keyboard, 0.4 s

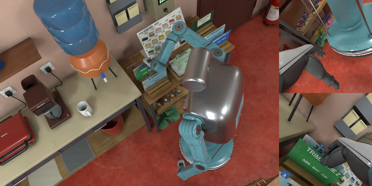R -187 1417 1003, -17 95 26, -52 -31 80, 7, tips 15 36 124, 21 57 126, 4 58 125. L 13 1921 348, 2 99 -14, 18 -14 -97, 96, tips 15 12 123, 21 -106 124, 4 -106 125. Base. Camera 2327, -15 87 48, 99 17 0

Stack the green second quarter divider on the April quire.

R> d2 f7 s4
